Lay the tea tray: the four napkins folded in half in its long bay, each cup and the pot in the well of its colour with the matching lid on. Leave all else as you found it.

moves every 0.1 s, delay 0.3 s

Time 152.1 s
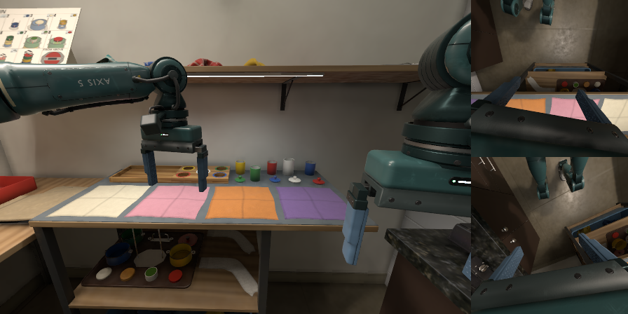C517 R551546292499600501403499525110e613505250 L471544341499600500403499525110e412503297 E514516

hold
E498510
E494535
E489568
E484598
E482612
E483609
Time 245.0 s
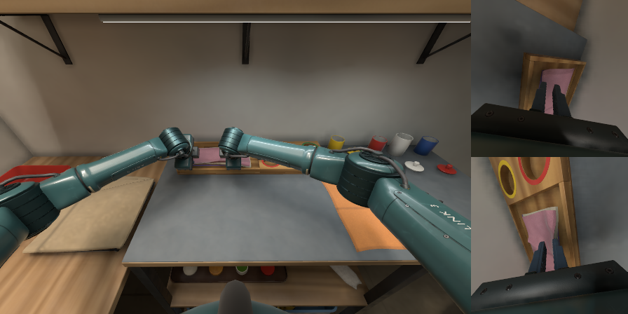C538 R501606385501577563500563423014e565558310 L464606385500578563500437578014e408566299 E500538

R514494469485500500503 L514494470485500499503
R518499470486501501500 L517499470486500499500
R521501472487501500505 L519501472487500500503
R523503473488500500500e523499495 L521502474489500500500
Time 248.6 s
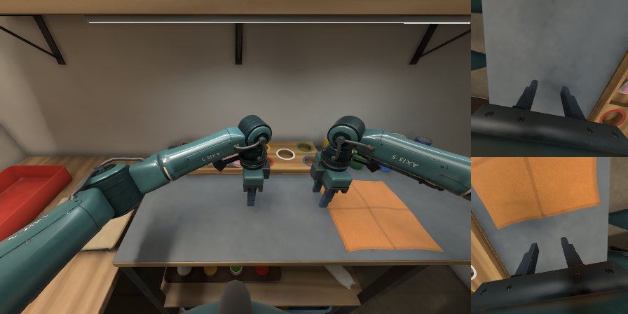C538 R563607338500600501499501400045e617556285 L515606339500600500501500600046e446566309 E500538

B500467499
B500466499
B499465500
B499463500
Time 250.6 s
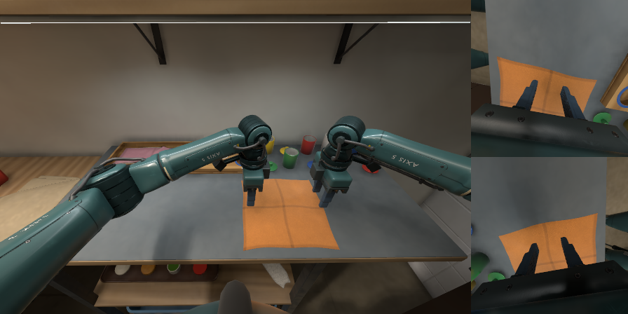C538 R562607338500600501499501400045e617556285 L515606339500600500501500600046e446566309 E500538

hold
hold
hold
R500503501 L500503500
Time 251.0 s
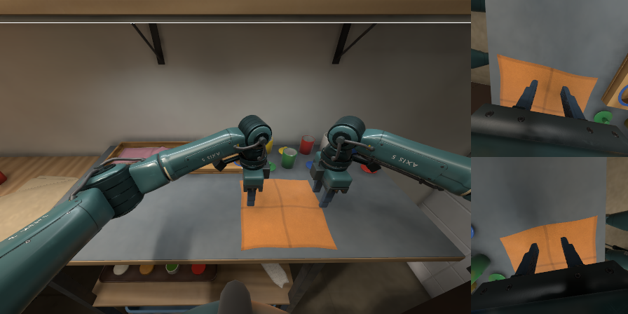C538 R563607338500600501499501400045e617556285 L515606339500600500501500600046e446566309 E500538

R500506502 L500507499
R500511503500499500500 L500512499
R499514503 L501514499
R499515503 L501515499
R500515502 L501515498
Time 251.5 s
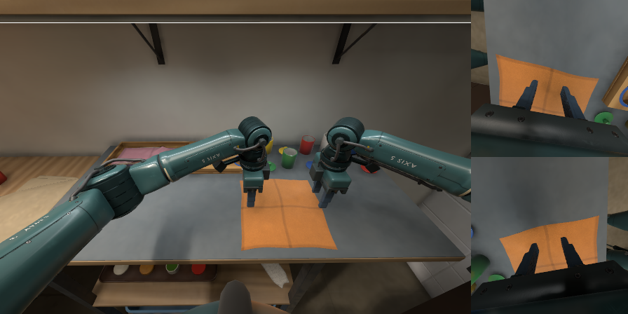C538 R563608338500600501499501400045e616557285 L515609338500600500501500600046e446567308 E500538

R500515501 L500514499
R500515500 L500514500
R500513500499500500500 L500511500
R500510500 L500508500
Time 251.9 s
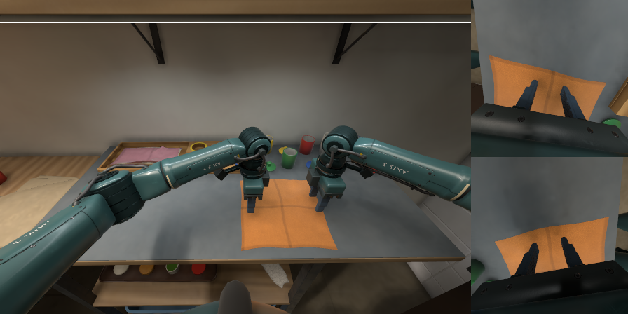C538 R562615340500600501500501400045e615560285 L515615338500600500501500600046e446570307 E500538

R500507500 L500506500
R500505500 L500504500
hold
hold
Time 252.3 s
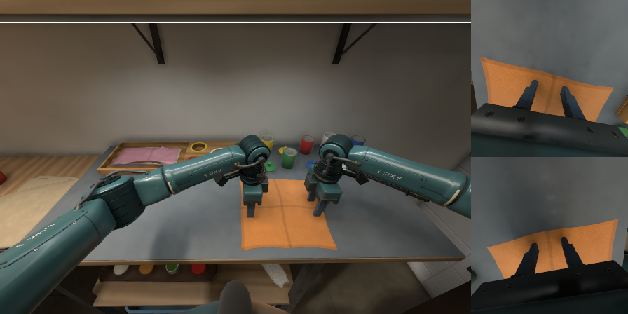C538 R562620340500600500500500400045e615561285 L515619338500600500501500600046e446571307 E500538

R500504500499500500497 L500503499499500501495
hold
hold
hold
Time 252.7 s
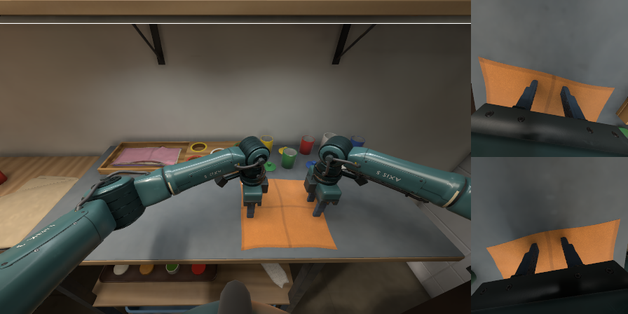C538 R562620340500600501500501400043e615562285 L515620338500600500501500600046e446571307 E500538

R500504499499500500496 L500503500499500500496
hold
R500504498 L500503499500500500497
hold
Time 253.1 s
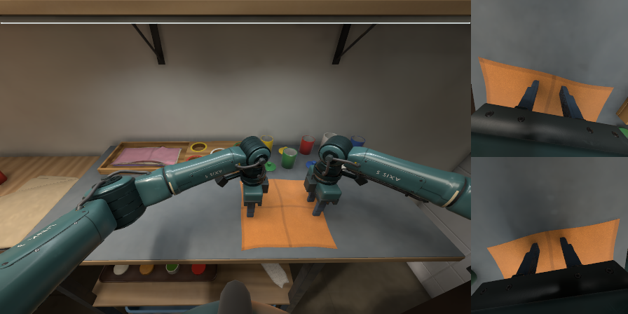C538 R562620340500600501500501400039e615561285 L515620338500600500501500600038e447571307 E500538

hold
R500504498499500500495 L500503499499500500497
hold
hold
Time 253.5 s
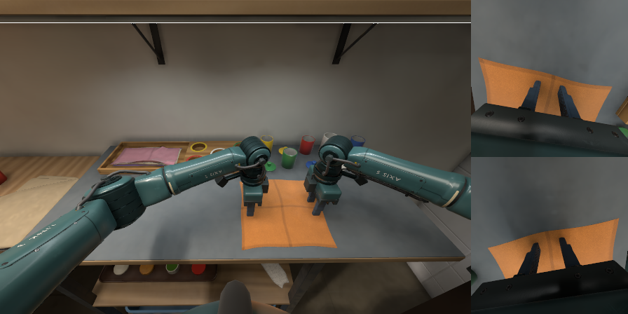C538 R562620340500600501499501400039e615561285 L515620338500600501501499600035e446571307 E500538

R500504499499500500495 L500503500499500500496
hold
hold
R500504498499500499495 L500503499500500500496
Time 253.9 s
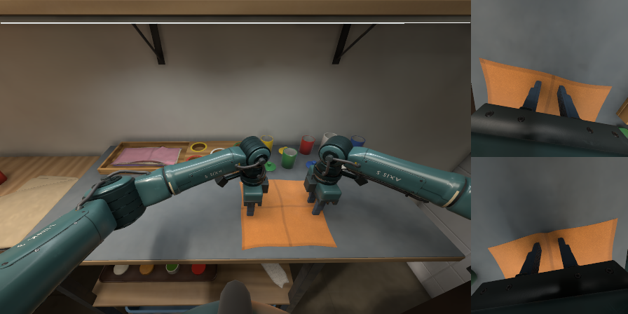C538 R562620340500600501499501400034e615562285 L515620338500600500501500600033e446571307 E500538

hold
hold
R500504499499500500495 L500503499499500500495
hold
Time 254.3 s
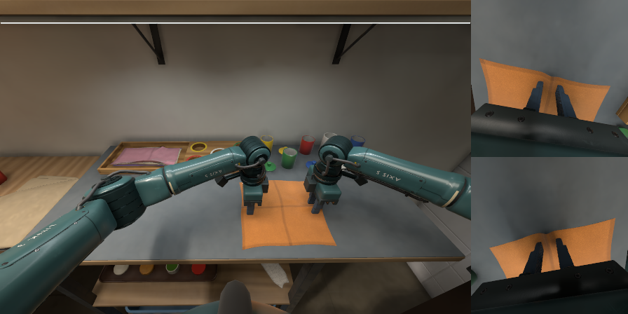C538 R562620340500600501499501400026e615561285 L515620338500600501501499600025e446571307 E500538

hold
R501504499499500500495 L500503500499500500495
hold
R501504498 L499503499
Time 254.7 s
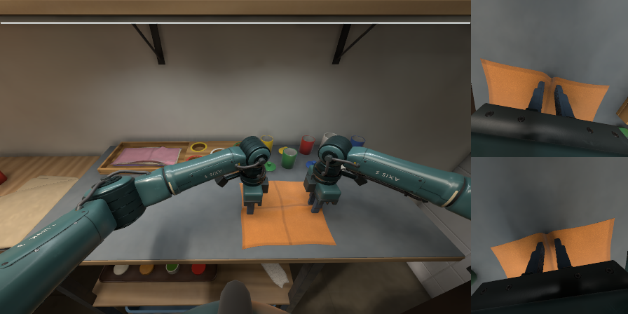C538 R562620340500600501499501400021e614562285 L515620338500600500501500600021e446571307 E500538

R501504498499500500495 L499503499500500500496
hold
hold
R501504499499500500496 L499503499499500501496
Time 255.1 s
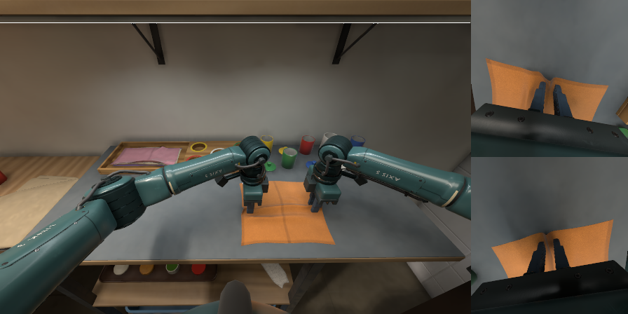C538 R562620340500600501499501400013e615562285 L515620338500600500501500600013e446571307 E500538

hold
hold
R501504499499500499497 L500503500499500500497
hold
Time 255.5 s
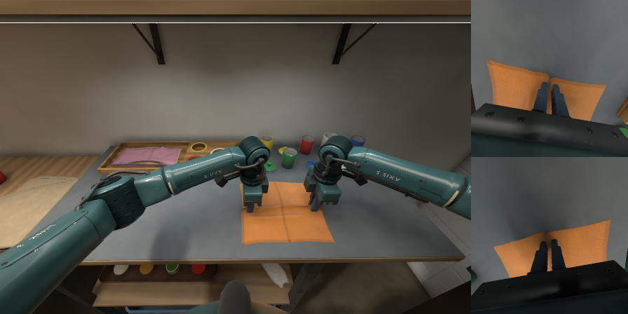C538 R562620340499600501499501400008e615562285 L515620338500600500501500600009e446571307 E500538

R501504499500500500505
hold
hold
L499503499
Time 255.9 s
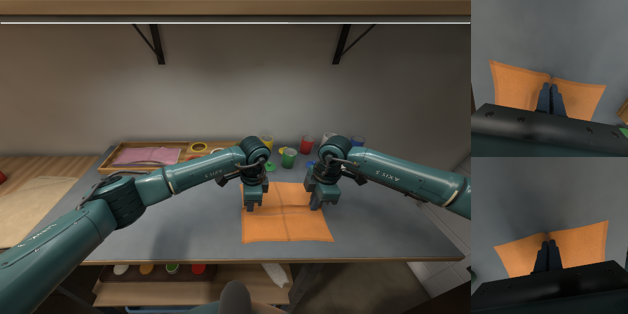C538 R562620340500600501499501400002e615562285 L515620338500600500501500600003e447571307 E500538

hold
hold
R500500500500500500500 L500500500500500500500
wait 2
L500501500
hold
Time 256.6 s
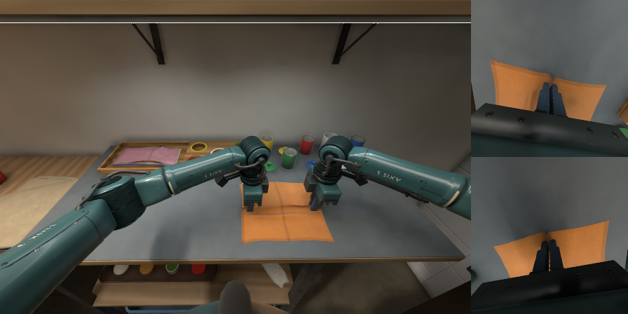C538 R562620340499600501499501400005e615561285 L515619338500600500501500600003e446571307 E500538

R500501500500500500495 L500501500500500500495
hold
hold
hold
hold
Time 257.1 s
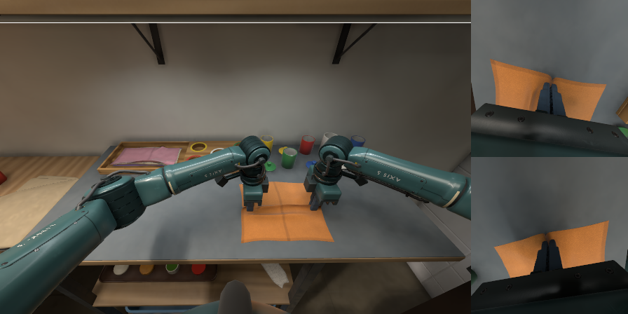C538 R562620340499600501499501400002e615562285 L515619338500600500501500600002e446571307 E500538

hold
R500494501 L500494500
R500486501501500500500 L500487501501500500500
R500477501503499500500 L499478502503499500500
R499471502504499500500 L499471503503499500500
R498469503504499500500 L498469503503499500500
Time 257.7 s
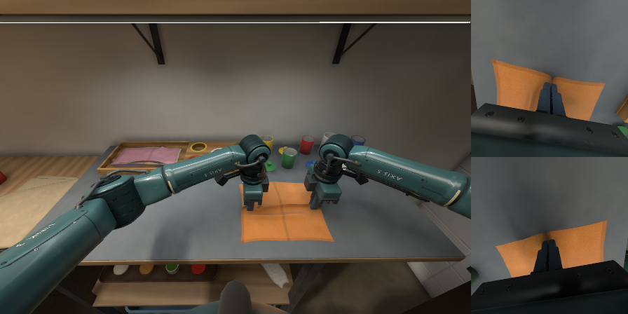C538 R562617340499600502499502400002e615560285 L515617338500600501501499600002e446570307 E500538

R498469503504499500500 L497470504504499501500
R497469504504500500500 L497470506506499501500
R495470505505500500500 L495470507506500500500
R491471507507500500500 L491471509507500500500
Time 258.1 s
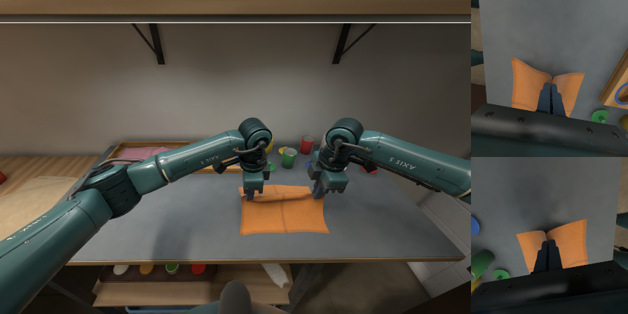C538 R561604341499600508501508400002e616556285 L514604340500600507499493600002e445564309 E500538

R487473508509500500500 L487474510508500500500
R482477510509500500500 L482477512509500501500
R479481512508500500500 L478481513508500501500
R475484513507500500500 L476484513507500500500
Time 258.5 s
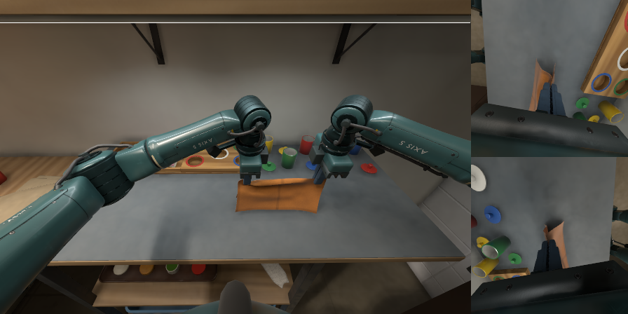C538 R558591344499598518501518402002e615552287 L511591343500598518499482598002e441558310 E500538

R474487513507501500500 L474487513507500500500
R473489513507501500500 L473489513507501501500
R473491513507500500500e481494515 L472491513507501501500
R472493513507500500500e481494514 L471492513507501500500
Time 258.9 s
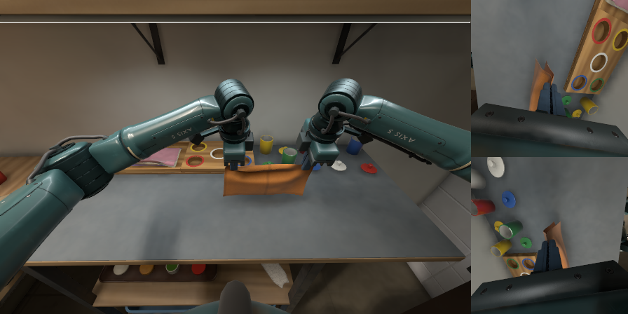C538 R547583349499596529500529404002e609550293 L500584349500596529499471596002e432554310 E500538

R472494513507501500500 L472494513506501500500
R477496511506501499500 L476496511505500500500
R482498508505500500500 L481498508505500500500
R487499506503500500500 L487499506
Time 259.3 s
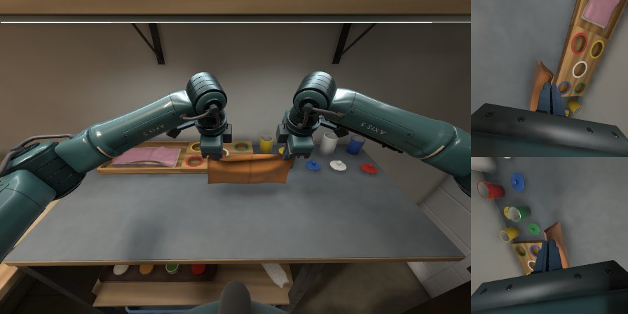C538 R535580355500592539499539408002e600548300 L488580355500592539501461592002e421553307 E500538

R491500504502500500500 L491500504502500501500
R495500503 L495500503
L498500501
hold
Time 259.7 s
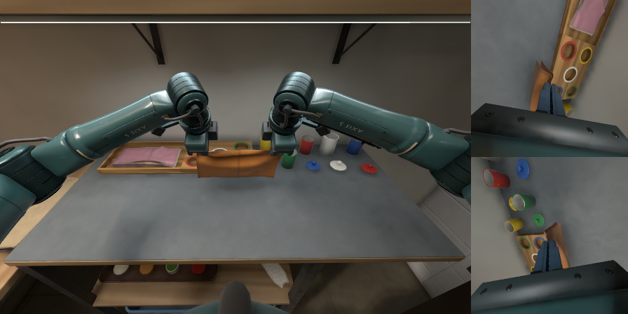C538 R528579358500590543499543410002e595547303 L481579358500590543501457590002e415553305 E500538

hold
hold
hold
hold
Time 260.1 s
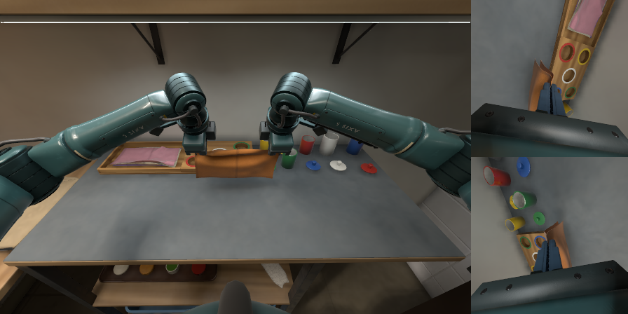C538 R528579358500590544499544410002e594547303 L481579358500590544501456590002e415553305 E500538

hold
hold
hold
hold
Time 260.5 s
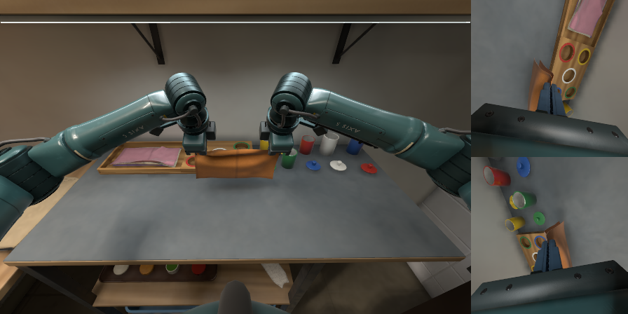C538 R528579358500590544499544410002e594547303 L481579358500590544501456590002e415553305 E500538

hold
B500502500
B500506500
B500510500
B500515500
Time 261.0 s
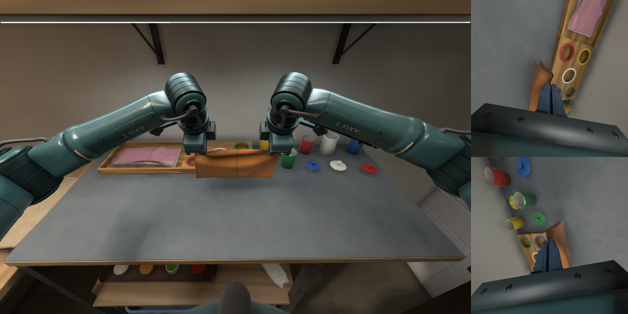C538 R528579358500590544499544410002e594547303 L481579358500590544501456590002e415553305 E500538

B500519500
B500522501
B500525501
B501529500
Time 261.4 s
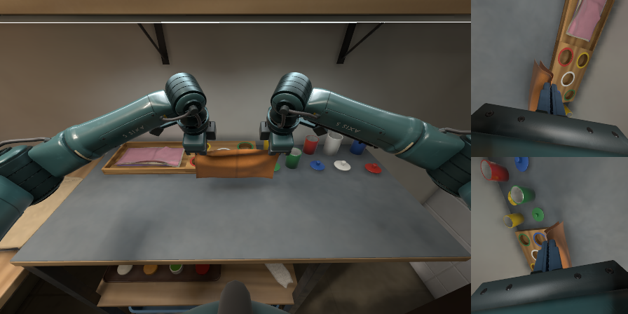C538 R528579358500590544499544410002e595547303 L481579358500590544501456590002e416553305 E500538

B501531500
R500500500 B500533501
B500535501
B500537500
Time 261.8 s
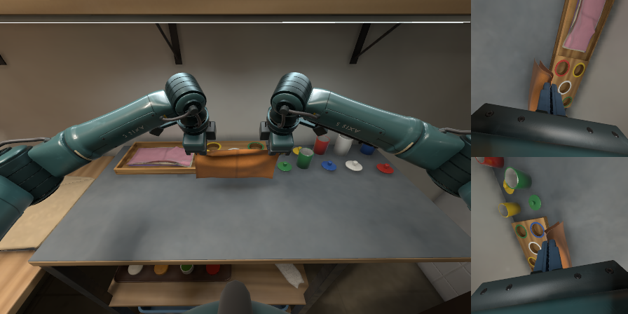C538 R528579358500590544499544410002e594547303 L481579358500590544501456590002e415553305 E500538

B500537500
R500500500 B500537501
B501536501
B501535500
